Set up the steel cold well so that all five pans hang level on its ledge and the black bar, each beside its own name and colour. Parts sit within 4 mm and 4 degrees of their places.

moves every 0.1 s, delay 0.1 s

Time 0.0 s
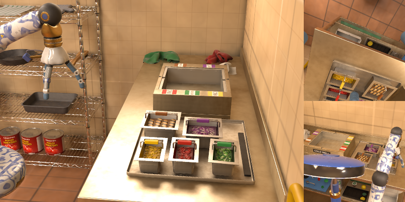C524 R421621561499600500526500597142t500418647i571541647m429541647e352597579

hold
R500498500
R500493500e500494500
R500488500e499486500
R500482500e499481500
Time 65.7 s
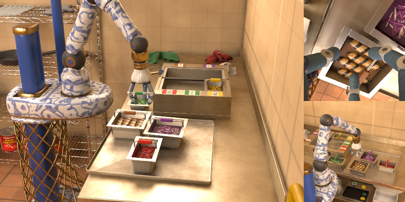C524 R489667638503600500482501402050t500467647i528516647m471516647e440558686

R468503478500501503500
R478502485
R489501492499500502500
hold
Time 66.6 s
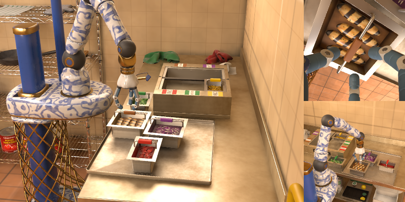C524 R476668630499600500481500402049t500468647i528516647m472516647e438557683

R500515499t500512500i490494500m510494500
R501518499500499500500t500512500i489494500m510494500e514506497
R501517499t500512500i489494500m511494500
R500511500t500503500i495497500m506497500
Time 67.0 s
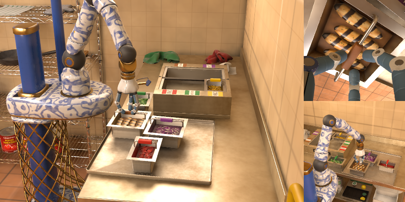C524 R476675629499600500482500402026t500480647i518510647m481511647e441559681

Rt500505497i494497496m506497496
Rt500512493i487492491m513492491
Rt500519489i480487485m519488486
Rt500519489i484488488m516488489
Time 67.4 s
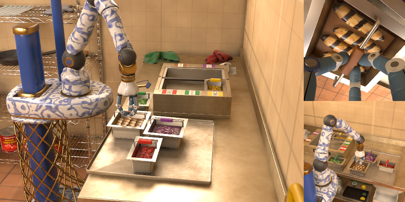C524 R476677629499600500482500402010t500483646i507508642m492508642e443560681

Rt500521489i489487492m511488493
Ri491487493m509488493
Rm508487493
R500498500i491486492
hold
Rt500521488i492485492m508486492
hold
Ri493485492m507486493
hold
R500494500
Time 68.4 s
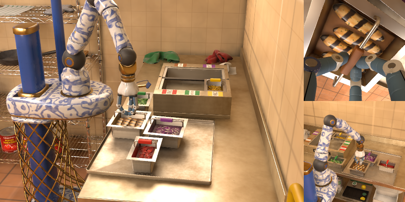C524 R476677629499600500482500402008t500483646i506507643m493507642e443560681

R500487500i494485492m506485493
R500476502
R501462504i495484493m505485493
R504455510
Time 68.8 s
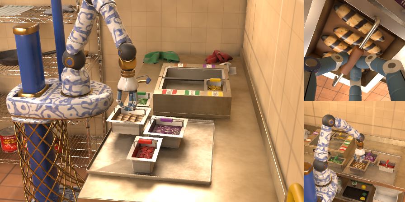C524 R476669630499600500482499402008t500482646i506507643m493506643e440558682

R508454518i496484494m504485494
R514458527
R518466536
R521476542t500523487i497484493m503485494
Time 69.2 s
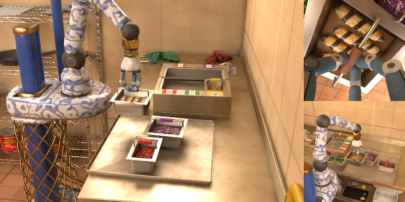C524 R482649641499600499482499402008t500482646i506506643m493506643e425553689

R523485545501499500500
R524492546i498484494m502485495
R524496547
R523498547
